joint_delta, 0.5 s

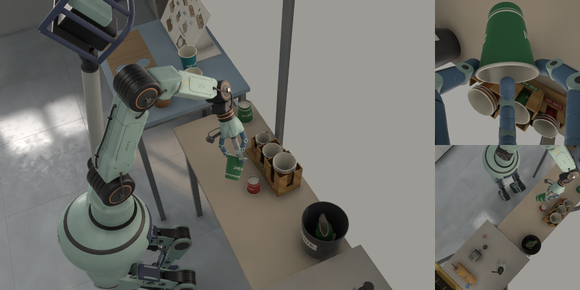R joints -30 9 114 -42 57 -35, 402 96 182, 21 -43 -88, 2 90 -43, 46, tips 0 -44 146, 37 22 147, 5 -3 135. Torso joints 148. Base. Camera 249 -868 1437, 5 63 -77, 99 -15 -6

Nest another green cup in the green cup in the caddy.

R516479443481447738485t500504499i496495499m500501500 B500500500
